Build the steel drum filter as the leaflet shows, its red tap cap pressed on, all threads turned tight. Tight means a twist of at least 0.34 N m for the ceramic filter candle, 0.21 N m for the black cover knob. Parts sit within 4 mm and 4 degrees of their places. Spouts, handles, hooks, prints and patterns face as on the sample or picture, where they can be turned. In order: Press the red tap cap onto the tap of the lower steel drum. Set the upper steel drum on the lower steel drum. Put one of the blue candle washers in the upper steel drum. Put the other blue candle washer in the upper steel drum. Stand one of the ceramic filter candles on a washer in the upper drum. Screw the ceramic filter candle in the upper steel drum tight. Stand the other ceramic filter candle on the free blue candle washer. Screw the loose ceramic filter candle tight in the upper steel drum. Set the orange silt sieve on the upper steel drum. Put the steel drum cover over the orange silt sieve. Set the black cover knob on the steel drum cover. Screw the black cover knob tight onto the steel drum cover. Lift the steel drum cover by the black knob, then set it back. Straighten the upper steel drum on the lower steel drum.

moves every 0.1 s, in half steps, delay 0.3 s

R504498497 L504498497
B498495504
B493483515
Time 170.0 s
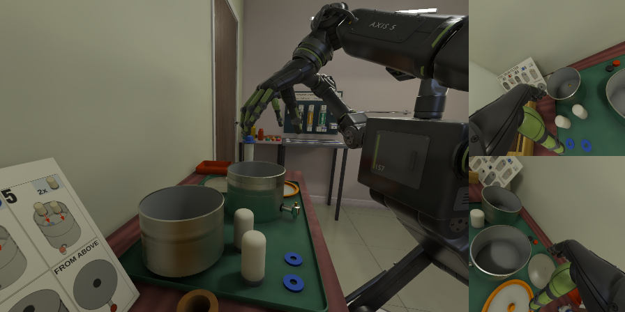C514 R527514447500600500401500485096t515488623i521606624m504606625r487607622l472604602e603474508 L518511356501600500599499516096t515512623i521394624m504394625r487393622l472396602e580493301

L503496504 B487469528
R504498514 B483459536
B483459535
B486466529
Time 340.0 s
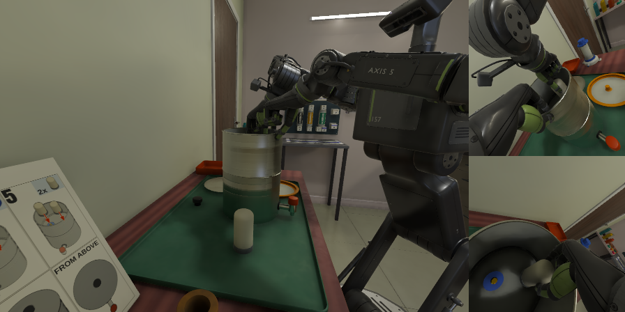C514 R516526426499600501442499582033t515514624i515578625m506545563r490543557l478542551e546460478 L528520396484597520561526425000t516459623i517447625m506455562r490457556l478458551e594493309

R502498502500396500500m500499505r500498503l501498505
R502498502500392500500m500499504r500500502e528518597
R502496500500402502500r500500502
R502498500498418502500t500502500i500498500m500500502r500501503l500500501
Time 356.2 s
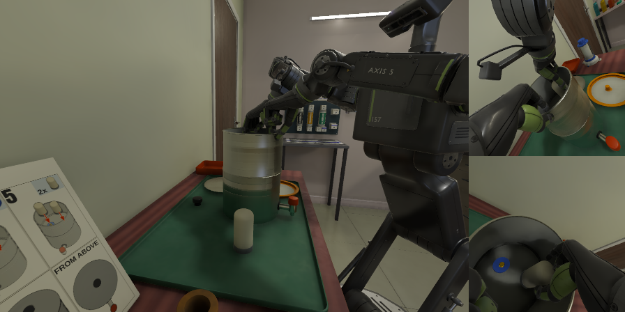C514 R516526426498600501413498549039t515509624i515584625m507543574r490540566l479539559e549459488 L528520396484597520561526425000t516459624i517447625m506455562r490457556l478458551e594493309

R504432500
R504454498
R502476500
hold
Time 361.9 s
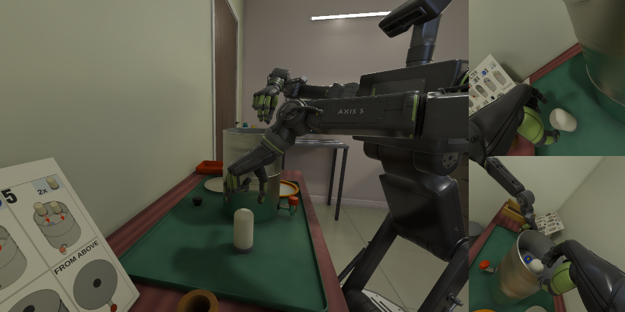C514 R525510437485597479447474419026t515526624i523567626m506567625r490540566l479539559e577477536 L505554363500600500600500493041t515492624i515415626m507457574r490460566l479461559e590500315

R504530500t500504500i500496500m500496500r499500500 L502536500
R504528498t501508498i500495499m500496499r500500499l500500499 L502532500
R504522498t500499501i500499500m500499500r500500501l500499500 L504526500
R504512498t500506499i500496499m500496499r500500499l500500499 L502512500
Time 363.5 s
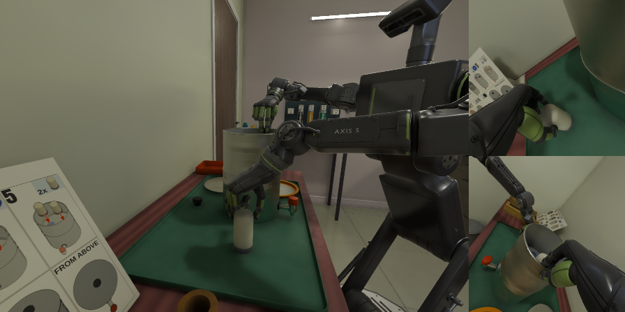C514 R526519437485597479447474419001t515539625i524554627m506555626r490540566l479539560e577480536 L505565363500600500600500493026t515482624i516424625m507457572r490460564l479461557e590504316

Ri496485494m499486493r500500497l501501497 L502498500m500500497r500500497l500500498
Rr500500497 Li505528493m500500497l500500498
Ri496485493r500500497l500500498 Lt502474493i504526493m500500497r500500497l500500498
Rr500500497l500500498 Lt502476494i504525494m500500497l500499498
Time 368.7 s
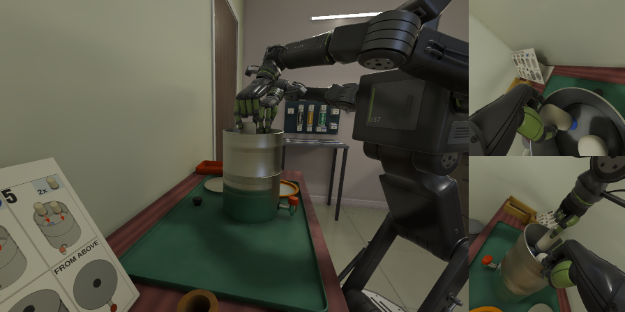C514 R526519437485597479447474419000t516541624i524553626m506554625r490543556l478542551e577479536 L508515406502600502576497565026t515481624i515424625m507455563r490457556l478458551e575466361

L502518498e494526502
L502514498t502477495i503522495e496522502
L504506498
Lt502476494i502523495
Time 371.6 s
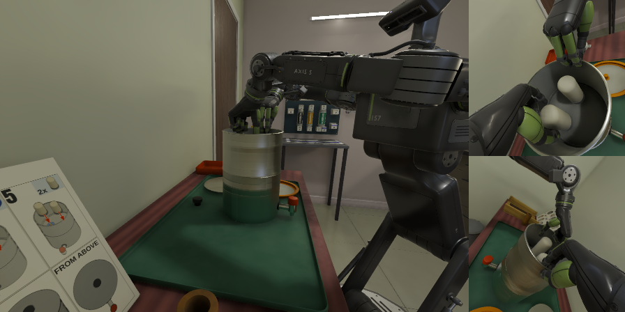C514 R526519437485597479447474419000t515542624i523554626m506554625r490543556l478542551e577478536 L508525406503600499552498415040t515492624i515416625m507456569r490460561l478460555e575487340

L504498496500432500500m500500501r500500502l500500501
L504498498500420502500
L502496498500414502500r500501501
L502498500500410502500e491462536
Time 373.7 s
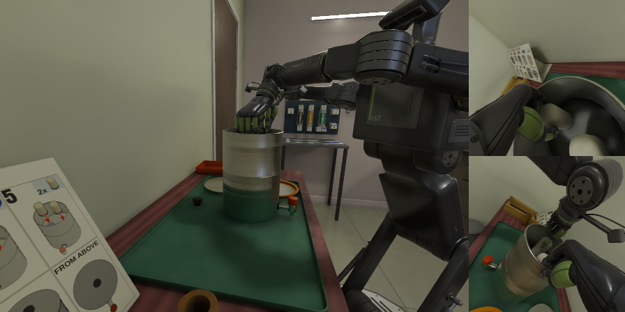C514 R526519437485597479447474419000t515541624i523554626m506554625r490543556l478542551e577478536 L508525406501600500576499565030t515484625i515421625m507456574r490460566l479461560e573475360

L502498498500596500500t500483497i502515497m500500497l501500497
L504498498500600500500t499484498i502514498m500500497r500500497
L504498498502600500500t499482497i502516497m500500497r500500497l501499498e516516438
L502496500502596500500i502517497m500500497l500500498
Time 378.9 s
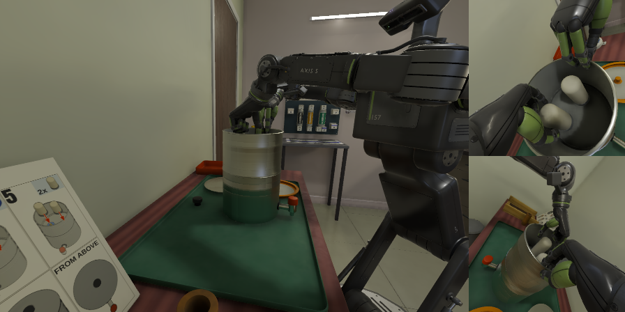C514 R526519437485597479447474419000t515541624i524553626m506554625r490543556l478542551e577478536 L508526406501600500569500428039t515490624i515417625m507456567r490460560l478460555e577486336

L502500500500402498500t500499500l500500502
Rt502523489i496484492 L500494500500398500500r500500502l500500501
L502498498500396500500
L504496498500404500500
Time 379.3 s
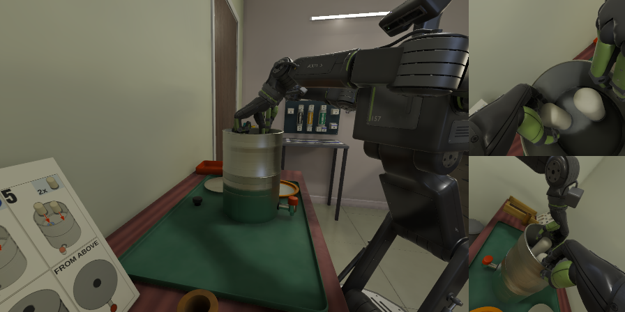C514 R526519437485597479447474419000t515541624i524553626m506554625r490543556l478542551e578479536 L508526406501600500599499483039t515490624i515416625m507456573r490459564l479460558e576482338

L506498498500420500500t500498500i500502500l501501501
L506498498500448500500t500495500i500505500
hold
L504498498500498498500t500496500i500505500
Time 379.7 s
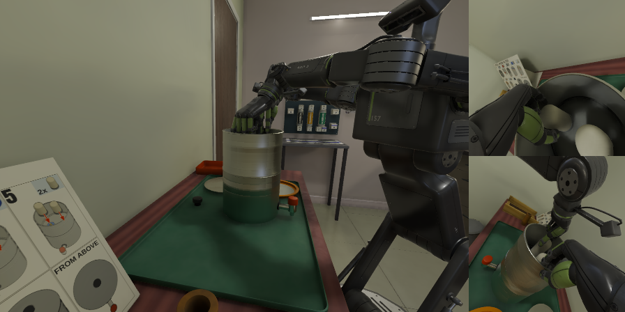C514 R525519437485597479447474419000t516541624i526553625m506553625r490543556l478542551e577479536 L508526406500600501585500553039t515490624i515416625m507456574r490459566l478460559e573480353

L504500498500504498500t500496500i500505500
L504498500500522500500t500498500i500503500
L502498500500548500500t500493499i500507499m500500498r500500498l500499498e503496460
L502498496500572500500t500487498i501513498m500500497r500500497l500500497
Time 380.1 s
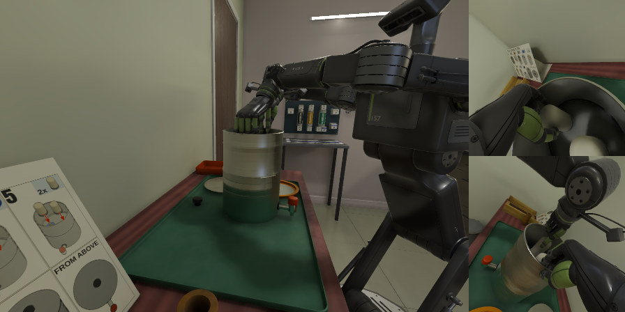C514 R525519437485597479447474419000t516540624i526553625m506553625r490543556l478542551e577478536 L508526406501600500576499565032t515486624i515422625m507456574r490459566l479461560e572480359

L502498496500592500500t500484497i502514497m500500497l501500497
L502498496500602502500t499481497i502517497m500500497r500500497l501500497e518514422
L502498496500602502500m500500497r499500497
L502498498500600500500t498481497m500500497l500500498e515516454
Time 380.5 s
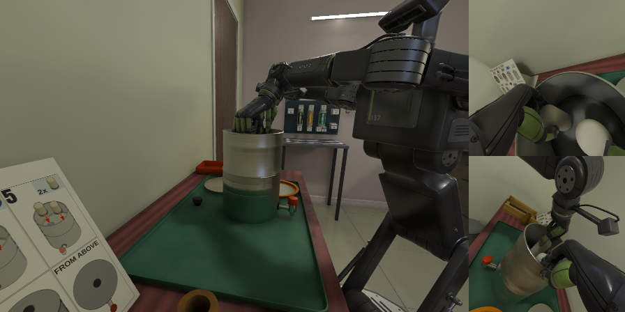C514 R525519437485597479447474419000t516540624i526553625m506553625r490543556l478542551e577478536 L508526406501600500596499529028t517484624i515426625m507456571r491459564l479461558e573479351

L500498496502594500500t498483497i502515497m500500497r500500497l500500498
Re500498500 L500498496502590502500t497486498i502513498m500500497l500500498e504520488
L500498496502580502500t497488498i501510498m500500497r500499497l500499498
L500498498502570502500t497492499i500507499r500500498
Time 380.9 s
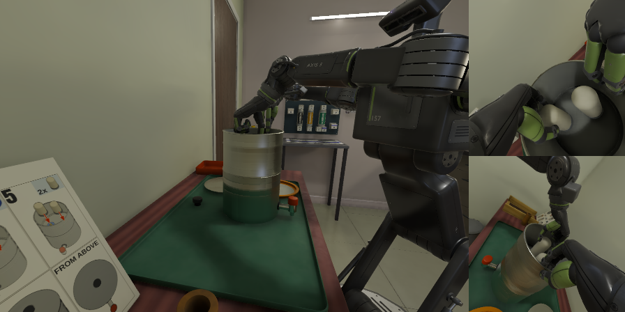C514 R526519437485597479447474419000t516540624i526553625m506553625r490543556l478542551e577478536 L509526406501600499590498456027t517483624i515426625m507456568r490460561l479461555e576483337

L500498498502542500500t499497500i500503500m500500501r500500501l500500501
Ri494483492 Lt500501500i500499500m500500502
L500498496500500500500t500503500i500497500
L502498498500492500500t499505500i500495500
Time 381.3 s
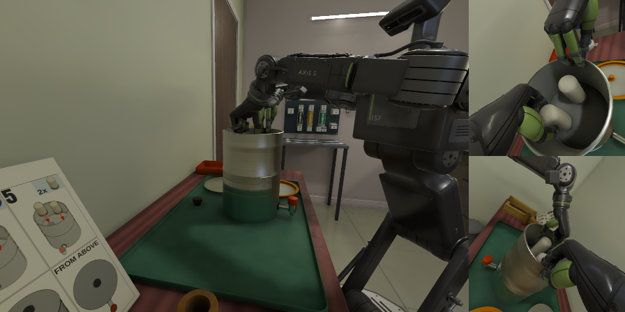C514 R525519437485597479447474419000t516541624i526553625m506553625r490543556l478542551e577478536 L508526406500600500554500416028t517484624i515425625m507456565r490459558l479460553e576487337

Rt504524490 L502498498500470500500t498507500i500492500m500500504r500500502l500500502
L502498498500446500500t498504500i500494500m500500505r500500503e508474482
L504498498500430500500m500500506r500500504
L504496498500422500500l500500502e500474502
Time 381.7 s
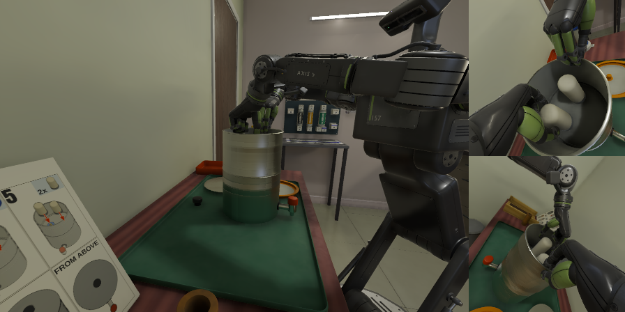C514 R526519437485597479447474419000t514541624i519553625m505553625r490543556l478542551e577478536 L508526406501600500557500418034t517488625i515421626m507456567r490460560l479460554e576488338

L502496500500414500500
L502498500500406500500m500500501r500500502l500500502
L502498500500398502500
L502498500500396500500l501500502
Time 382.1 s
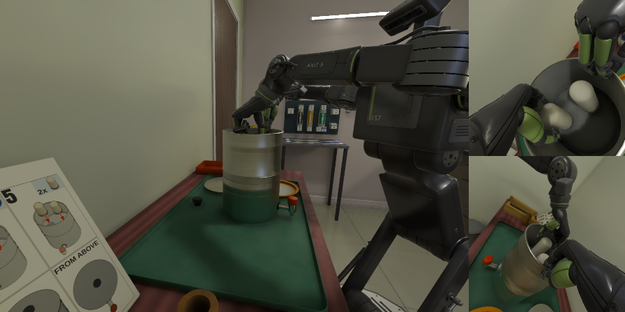C514 R526519437485597479447474419000t513541624i518553625m505553625r490543556l478542551e577478536 L508526406501600500591499457039t516491624i515416626m507456573r490460564l478461557e577482335

L504498500500400500500e482486588
L504498500500410500500
L504498498500430500500t500492500i500508500
L504500498500464498500t500497500i500503500
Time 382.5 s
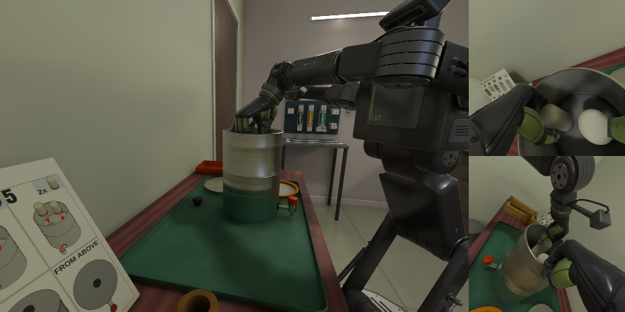C514 R526519437485597479447474419000t514541624i518553625m505553625r490543556l478542551e577478536 L508526406501600500595499530039t515491624i515416626m507456574r490460566l479461559e574478346

Lt499500500i500501500
L504498498500502500500t500497500i500504500
L504498498500512500500
L502498500500534500500t500496500e503496470
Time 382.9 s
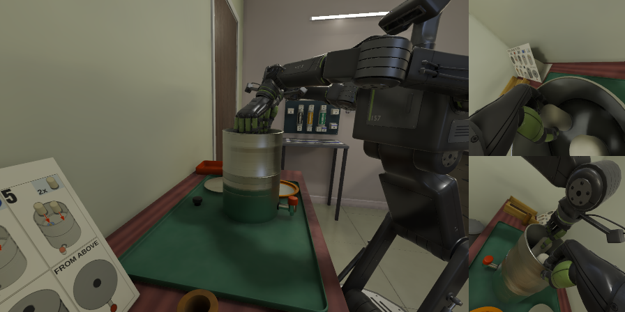C514 R526519437485597479447474419000t514541624i518553625m505553625r490543556l478542551e577478536 L508526406501600500575499566033t516486625i515421626m507456574r490460566l479461559e572477360

Rt503524489m500487492 L502498500500560500500t500499500
L502498498500584500500t500492499i501508499m500500499r500500499l500500499
L502498498502598500500t500486498i502515497m500500497r500500497l500500497e518510416
Rm496486492 L504498498502602500500t500483497i502517496
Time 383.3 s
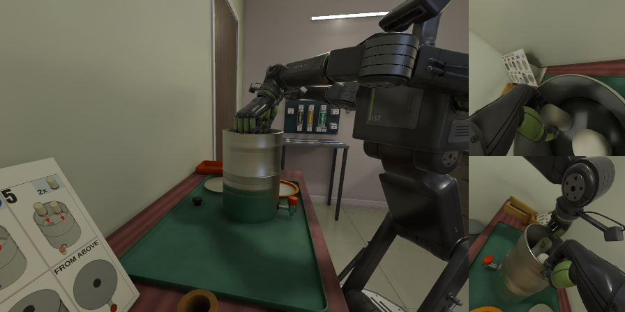C514 R526519437485597479447474419000t514541624i518553625m506553625r490543556l478542551e577478536 L508526406501600500586499551030t516485625i515424626m507456574r490460566l479461559e573477357

L504496500500602502500t499484497m500500497r500500497e517518442
L502496500502596502500t499483497i502517497m500500497r500500497l501499498
L500496500502588500500t499484497i502516497m500500497l501499498
L502496500502582500500t498485497m500500497r499500497l500499498
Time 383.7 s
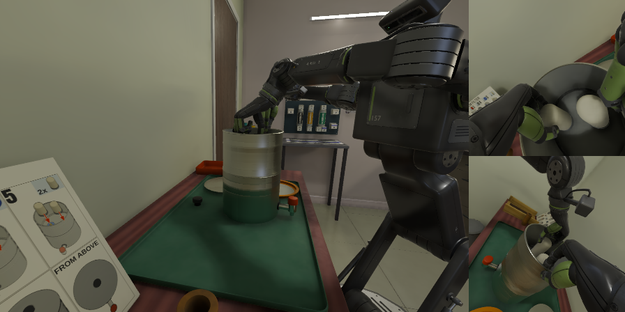C514 R526519437485597479447474419000t513540624i519552625m509553625r490543556l478542551e577478536 L508526406501600500598499482027t517483624i515426625m507456571r491460563l479460557e576479341

R502500500 L502496500502576502500t498486498i501514498m500500497r499500497l500500498
L502496500502560502500t499487498i501513498m500500497l500500498e490518518
L502496498502532500500t499488498i501512498m500500497r500499498l500499498
Rt504525489i501484493m497485491 L502496498500510500500t499490499i501510498r500499498l500499498
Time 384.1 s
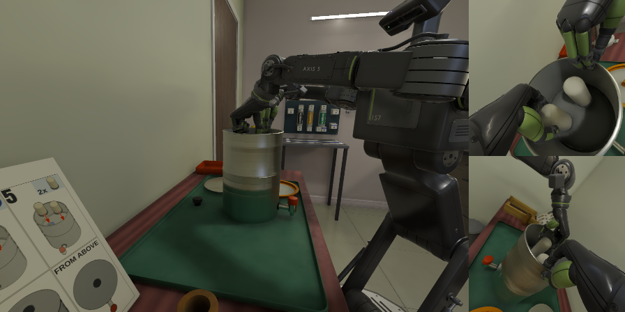C514 R526519437485597479447474419000t513540624i519552625m508553625r490543556l478542551e577478536 L508526406501600500568499427027t516483624i516426625m507456567r490460560l479459554e577485336

Lt498492499i500509498m500499498
Li500508499r500499499
Ri502482491m501488493 Lt499496500i500505500r500499500
Rm502489494 L502496498500498500500t500499500i501501500m500501501r500500501
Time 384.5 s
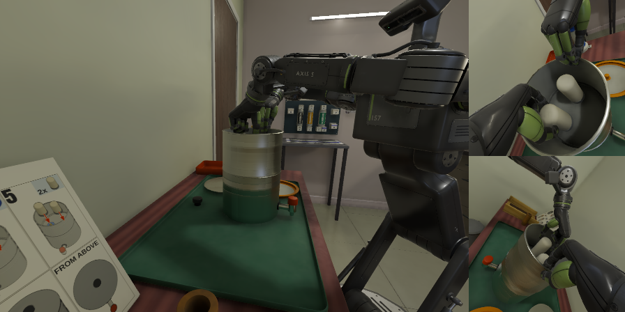C514 R526519437485597479447474419000t513541624i518553625m505553625r490543556l478542551e577478536 L508526406500600500551500414028t516484624i516425626m507456564r490459557l478459552e576487338

Ri501483492 L502496498500496500500t500502500i501499500l500500501
Ri499487494m500488493 Lt500504500i500496500
Ri498489496m500487493 L504496498500486502500t500507500i500491500m500500502r500501502l500500501
Rt501525489i496492497m500488493 L504498498500460500500t499506500i500492500m500500506r500500503l501501504
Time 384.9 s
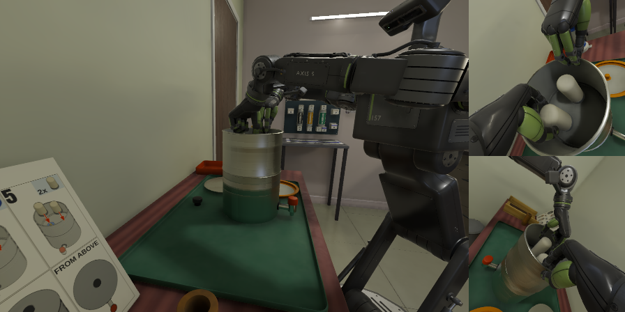C514 R525519437485597479447474419000t514540624i522553625m505553625r490543556l478542551e577478536 L508526406501600500552500415030t516485625i515424626m507456564r490459557l478458551e576487338

Ri496490496m500487493 L504498498500438500500t499502500i500496500m500500506r500501504l500501503
Rm498485491 L504500498500426500500m500500506l501502505
Ri497488494 L504498500500418500500m500500505r500500502e494492514
L502498500500410498500r500500502l501501503
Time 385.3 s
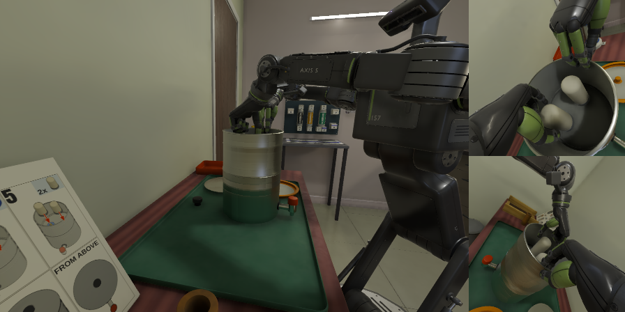C514 R525519438485597479447474419000t516541624i525553626m507554625r490543556l478542551e577478536 L508526406501600500568500427040t516491625i515416626m507457568r490459560l478459554e577485336

Rm501488493 L502498500502404500500r500500502l500500502
Ri496488495m502489494 L502498498500398500500r500500502
L504498498500396500500r500500502
L504498498500402500500r500500502
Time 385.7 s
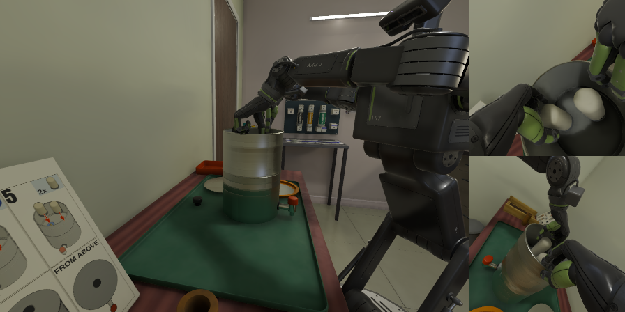C514 R526519437485597479447474419000t515541624i525553625m503553625r490543556l478542551e577478536 L508526406501600500598499481039t515490625i515416626m507457574r490460563l479461558e576482338

Ri497486494m500486492 L504498500500416500500i500499500
L504500498500446498500t500491500i500509500
L504500498500478498500t500496500i500503500
Ri496487495m501487493 Lt500497500i500503500
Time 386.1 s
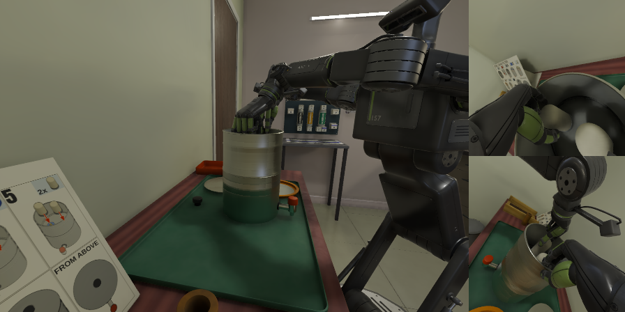C514 R526519438485597479447474419000t515541624i524554626m505554625r490543556l478542551e577478536 L508526406500600500586500552039t515490625i515416626m507457574r490460566l479461559e573479352

L504498498500504500500i500503499
L504498500500520500500t500493499i500511498m500500499r500500499l500500499e502492486
L502498500500544500500t501486498i501516497m500500497r500500497l501500497
L502498498500570500500t501483497i502517497
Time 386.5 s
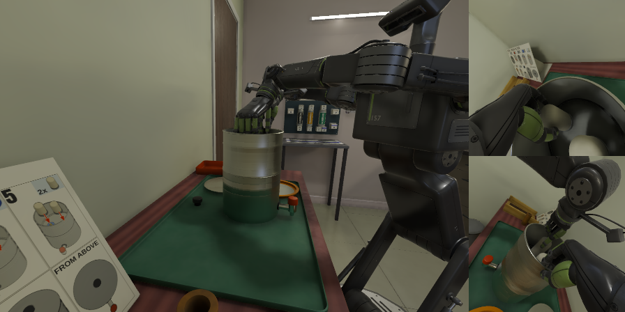C514 R526519437485597479447474419000t515541624i524554626m504554625r490543556l478542551e577478536 L508526406501600500576499565032t515486625i515421626m507457574r490460566l479461559e572480360

L502498498500592500500m500500497r500500497
L502498498500600500500t500483497i502518497m500500497r500500497l500500498e518514422
L502498498502602500500m500500497l500500498
Ri496486494 L502498500502600500500t500484497i502516497m500500497r500500497l500500498e517514450
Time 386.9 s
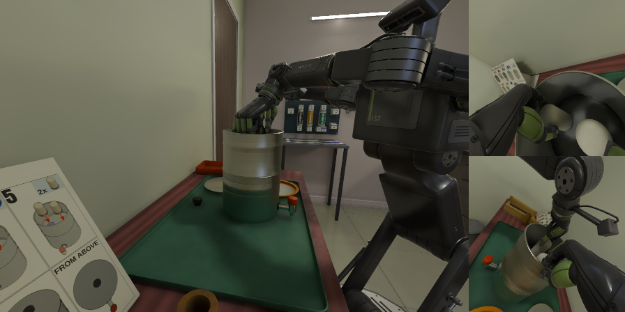C514 R526519437485597479447474419000t515541624i524554626m505554625r490543556l478542551e577478536 L508526406501600500595499531027t516483624i515426625m507456571r490460563l479461557e573479351

L502498500502594502500t499487498i502514497m500500497r500500497l501499498
Re500502502 L502498500502588502500t499490498i502511498m500500497l500499498e504520490
Ri498485493 L502498498502582500500t498491499i501510499m500500497r500499498l500499498
L502496500500572500500t499493499i501507499
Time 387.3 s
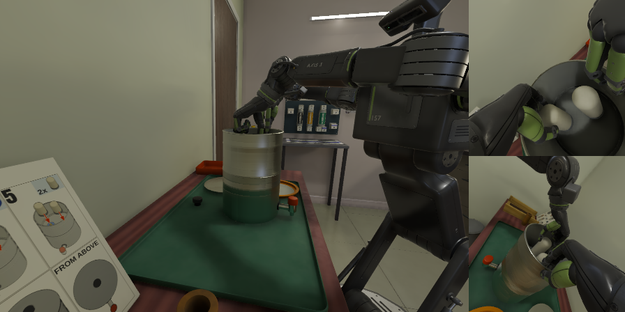C514 R526519437485597479447474419000t515541624i523554626m505554625r490543556l478542551e577478536 L508526406501600500591499458027t516483624i515426625m507456567r490460560l479461554e577482337

L502496500500544502500t499497500i500503500m500500501r499500500l501500500
Ri495487494 Lt501500500i500499500r500501501l500500501
L504498498500500500500t500502500i500497500
L504498496500494500500t500504500i500495500
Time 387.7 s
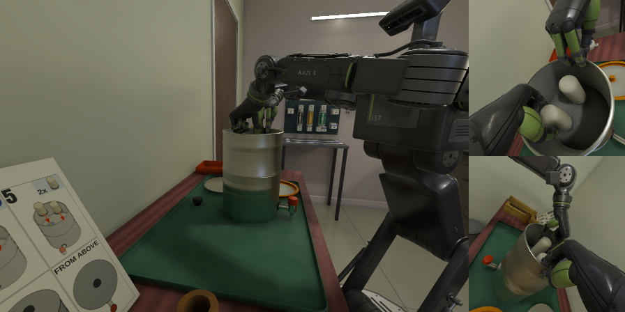C514 R525519437485597479447474419000t515541624i526553626m505554625r490543556l478542551e577478536 L508526407501600500555500416028t516485624i515426625m507456564r491459558l479459552e576487337

L502498498500474500500t499506500i500491500m500500504r500500503l501501502
Ri496485494 L502498498498448500500t499504500i500493500m500500506l501502503e506470486
L504498498498430500500t499501500m500500506r500500503l501502503
L504498496500422500500m500500504r500500502l500501503e500494500
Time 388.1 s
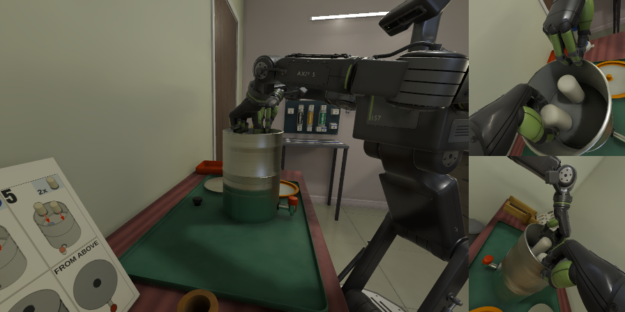C514 R526519437485597479447474419000t515541624i524554626m505554625r490543556l478542551e577478536 L508526406500600501556500417033t516488625i515422626m507456566r491460559l478460553e576488337

L504500498502414500500r500500502
L502500500502404500500m499500502r500500502
L502498500500400500500r500500502l500500501
L502498500500398498500m500500501l500500501
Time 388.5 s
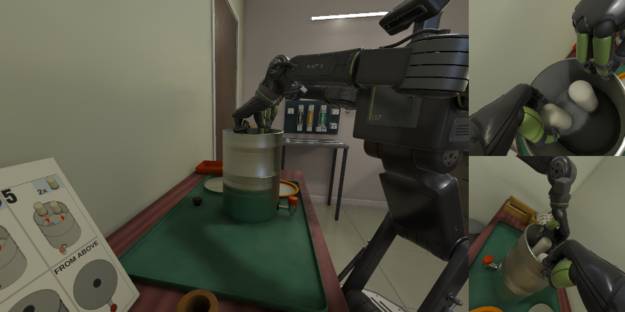C514 R526519437485597479447474419000t514541624i523554626m505554625r490543556l478542551e577478536 L508526406501600500590499456039t515490625i515416626m507457573r491461563l479462557e577483335

Ri497484493 L502496498500398498500r500499501
L504498498498410500500r499499501l500499501
L504498500498430500500t500496500i500505500
L504498498500462500500i500504500e497494542
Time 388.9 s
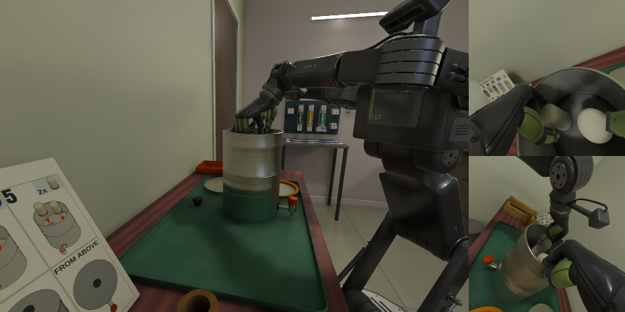C514 R526519437485597479447474419000t514541624i523554626m505554625r490543556l478542551e577478536 L508526406501600501596499529038t515490625i515416626m506457574r491461565l479462558e574481346

Lt500496500i500505500r500500501
Lt500496500i500505500
L504498500500510498500i500505500
L502498500500532498500t500497500
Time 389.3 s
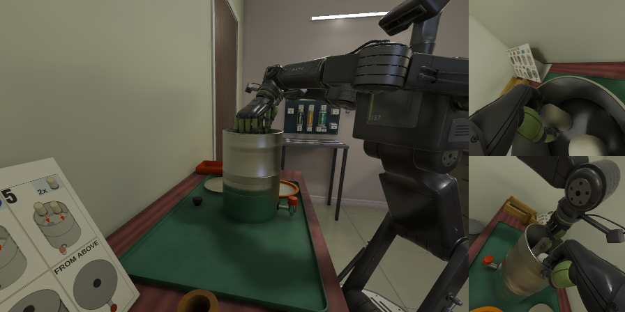C514 R526519437485597479447474419000t514541624i522554626m505554625r490543556l478542551e577478536 L508526406500600500576500565034t515487625i515420626m506457574r490460566l478461559e572480359

L502498500500558500500t499500500
L502498498500582502500t500493499i501509499m500500499r500500499l500500499
L502500498502598500500t500487498i502515497m500500497r500500497l501500497e518510416
L504498500502602500500t500483497i502518496
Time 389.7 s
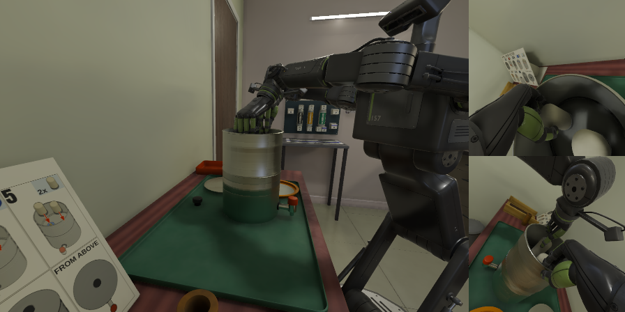C514 R526519437485597479447474419000t514541624i522554626m505554625r490543556l478542551e577478536 L508526406501600500585499552029t516484625i515423626m506457574r490460566l479461559e572479357

L504498500500602500500t500485497i502515497m500500497r500500497e517512444
L502498500500598500500i502516497m500500497r500500497l501500498
L502498500502592500500t499487498i502515497m500500497l501500498
Re500500500 L502498500502586500500t499488498m500500497r500500497l500500498e500520496
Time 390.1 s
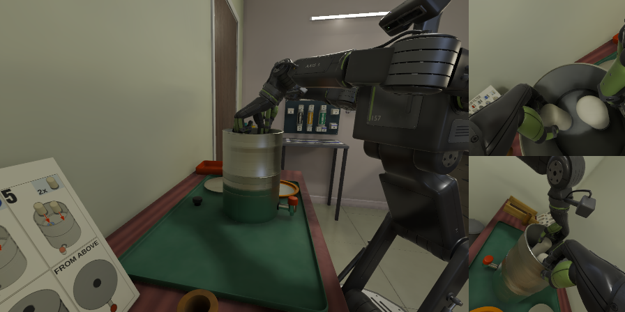C514 R526519437485597479447474419000t514541624i522554626m505554625r490543556l478542551e577478536 L508526406501600500599499484027t516483624i515425625m507457572r490460563l479461557e575482341

L504496500502578502500i502513498m500500497r500500497l500500498
L504496500502560502500t500489498m500500497l500500498
L502496500502532500500i502512498m500500497r500499497l500499498
Lt500489499m500500497
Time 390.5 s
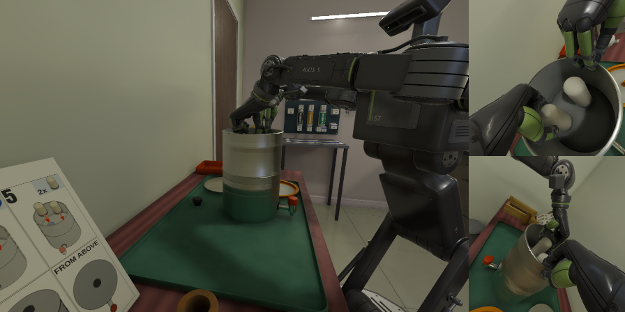C514 R526519437485597479447474419000t514541624i522554626m505554625r490543556l478542551e577478536 L508526406501600500568499427027t516483624i515425625m507457568r490460560l479461554e577486336

Lt500489499i501511499m500499498l500499499
Li501510499m500499498r500499499l500499499
Lt500494499i501506499m500499500
L504498498498498502500t500499500i500501500m500501501r500500501l500500501
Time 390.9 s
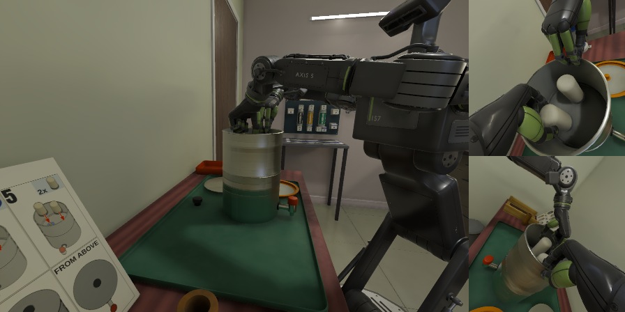C514 R526519437485597479447474419000t514541624i522554626m505554625r490543556l478542551e577478536 L508526406501600501551500414028t516484624i515426625m507456564r490459557l479460552e576488338

Lt500502500i500498500r500501501l500501501
L504498498500496500500t500504500i500496500
L502498498500484500500t500507500i500492500m500500502r500500502l500500501
L502498498500462500500t500505500m500500506r500500504l500500502
L502498498500440500500t500502500m500500506r500501504l501501505
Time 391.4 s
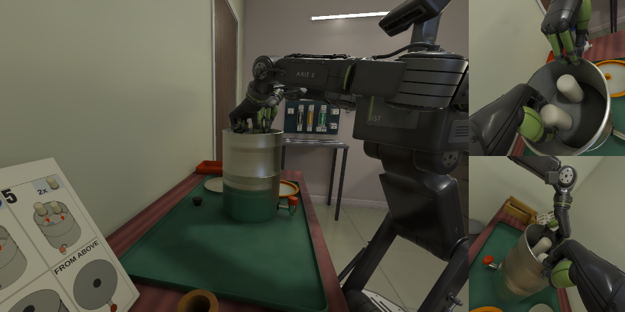C514 R526519437485597479447474419000t514541624i522554626m505554625r490543556l478542551e577478536 L508526406500600500552500415030t515485624i515424626m507456564r490459558l478459552e576488338

Rt502523490i498483492 L502498498500424500500m500500506r500502503
L502498498500416500500m500500504r500500502l501501504
L502498500502410500500m500500503r500500502
L502498500502404500500l500500502
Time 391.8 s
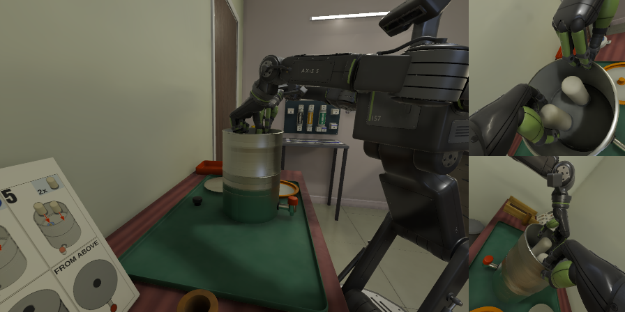C514 R526519437485597479447474419000t514541624i522554626m505554625r490543556l478542551e577478536 L508526406500600500573500431039t515491624i515417626m507457569r490460561l478460555e577485335

L504498500500398500500r500500502
L502496500500394500500m500500501
L502498498500404500500e484490586
L504498498500418500500r500499501
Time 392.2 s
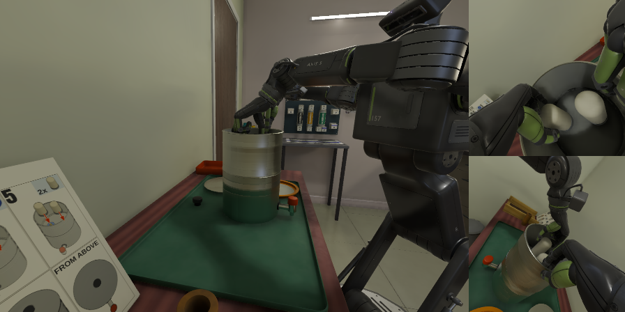C514 R526519437485597479447474419000t514541624i522553626m505554625r490543556l478542551e577478536 L508526406501600500600499490038t515490624i515416626m507457573r490461564l479461559e576479340

L504498498500444500500t499495500i500509500
hold
L504498498500498498500t500496500i500504500
Lt500496500i500503500
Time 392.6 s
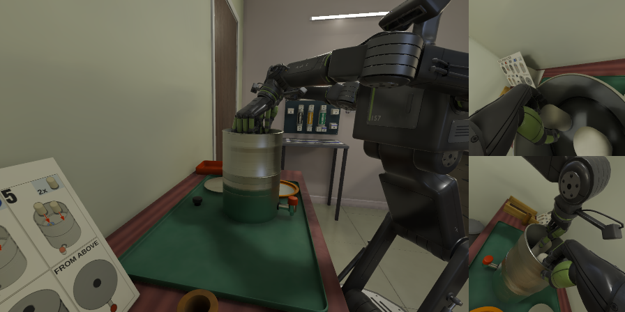C514 R526519437485597479447474419000t514541624i522553626m505554625r490543556l478542551e577478536 L508526406500600500582500557038t515490624i515416626m507457574r491460565l479461559e573477357

L504498500500520500500
L502498500500546500500t500496500e505496458
L502500498500570500500i501507499
L502498498500590500500t501491499i502513498m500500497r499500498l500500498
